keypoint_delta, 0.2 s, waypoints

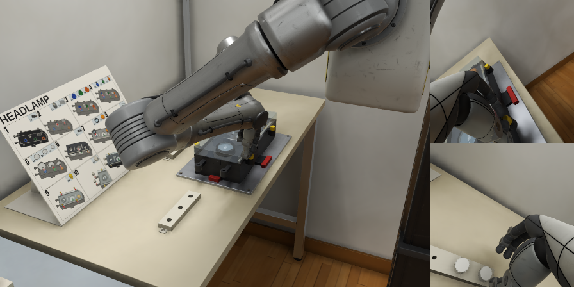R -45 611 1443, 1 100 0, -79 1 61, 40, tips 14 23 134, 26 79 136, 7 79 135, -11 43 71. L 92 611 1096, 0 100 0, -42 0 -91, 0, tips 18 -40 122, 19 -63 123, 7 -47 76, -11 -44 68. Base. Camera 694, 0 47 88, 100 1 0

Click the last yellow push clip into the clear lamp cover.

R500512499505501498497501503t500500500i500499500m500501500r500500500 L500502499499500503499499502t500499500i500501500m501500499r500500499 B500500500
